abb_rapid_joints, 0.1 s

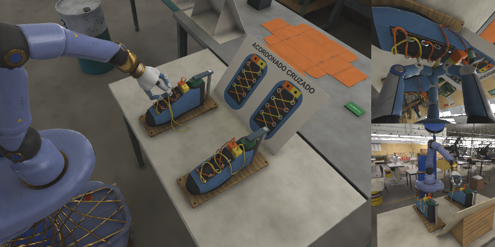R joints 23 16 40 119 -70 37 81, 571 7 160, 57 -29 -77, 77 -14 62, 0, tips 0 -10 133, 9 5 132, -3 3 133. Torso joints 460. Base. Camera 282 -612 856, 31 53 -79, 86 -51 0
MoveAbsJ [22.6,16.1,39.7,118.5,-69.9,37.2,81.4], vmax, fine, tool0;
g_MoveTo 0.5;
Set_thumb [0.0,-10.3,132.6];
Set_index [8.6,5.1,132.1];
Set_middle [-3.2,2.9,132.6];
Set_torso [460.0];
Set_base [0.0,0.0,0.0];

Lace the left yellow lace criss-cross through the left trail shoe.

MoveAbsJ [21.5,17.8,38.1,119.5,-74.1,36.3,85.3], vmax, fine, tool0;
Set_thumb [0.0,-8.2,131.3];
Set_index [4.9,3.1,129.4];
Set_middle [0.6,-0.1,129.0];
Set_base [0.0,-0.1,0.0];
